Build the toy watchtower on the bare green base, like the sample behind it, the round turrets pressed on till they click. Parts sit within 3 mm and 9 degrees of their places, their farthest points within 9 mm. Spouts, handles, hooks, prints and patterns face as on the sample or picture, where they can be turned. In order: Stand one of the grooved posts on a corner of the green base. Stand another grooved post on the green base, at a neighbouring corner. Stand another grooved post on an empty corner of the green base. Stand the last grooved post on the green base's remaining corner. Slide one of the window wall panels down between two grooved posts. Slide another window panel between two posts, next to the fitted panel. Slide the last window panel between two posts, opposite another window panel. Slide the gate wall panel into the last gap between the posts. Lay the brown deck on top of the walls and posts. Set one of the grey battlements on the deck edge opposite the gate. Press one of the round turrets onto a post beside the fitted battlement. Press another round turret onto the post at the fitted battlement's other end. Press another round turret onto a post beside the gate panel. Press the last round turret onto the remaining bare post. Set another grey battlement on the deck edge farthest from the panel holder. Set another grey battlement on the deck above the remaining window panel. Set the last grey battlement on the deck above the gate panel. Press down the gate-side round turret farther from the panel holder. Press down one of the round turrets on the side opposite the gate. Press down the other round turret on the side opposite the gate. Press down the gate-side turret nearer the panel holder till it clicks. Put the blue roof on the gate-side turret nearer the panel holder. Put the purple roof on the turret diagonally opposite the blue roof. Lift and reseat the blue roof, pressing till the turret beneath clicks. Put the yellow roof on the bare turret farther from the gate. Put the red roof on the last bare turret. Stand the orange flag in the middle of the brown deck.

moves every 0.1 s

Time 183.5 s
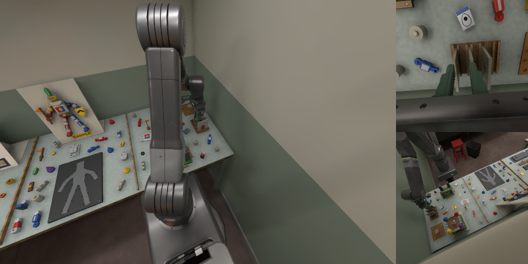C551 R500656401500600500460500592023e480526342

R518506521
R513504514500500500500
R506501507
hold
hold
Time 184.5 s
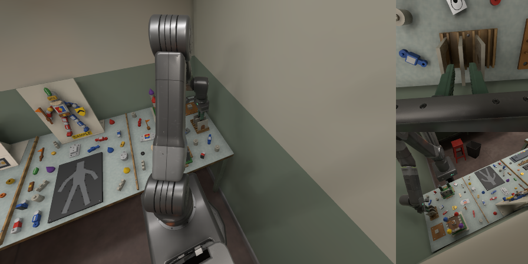C551 R504663407500600500460500592023e483533350

R499526498
R499522498
R499514499501500500500
R500506499
R500501499
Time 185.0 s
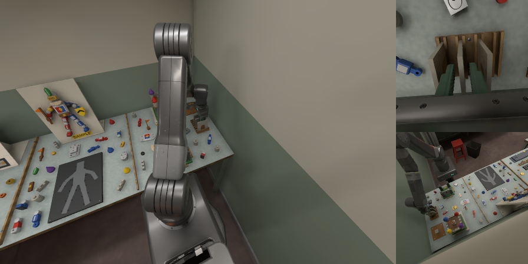C551 R504671407500600500461500592023e483538355

hold
R499499499500500500477
hold
hold
R500499499
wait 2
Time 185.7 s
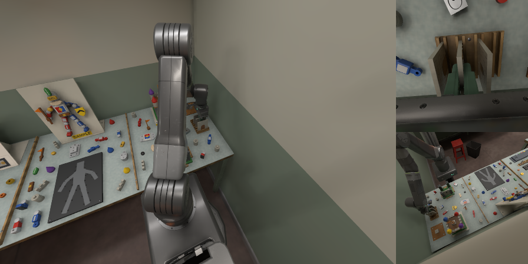C551 R504671407500600500461500592005e484538356

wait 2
R500490499
R500480499
R499470499
R499462498
R498456497500499500500
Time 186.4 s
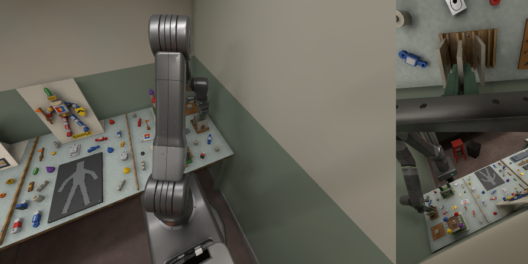C551 R504659407500600500461500592005e483532348

R496455494500496500500
R490457486500491500500
R484461477500485500500
R476471467500477500500
R471482460499472500500
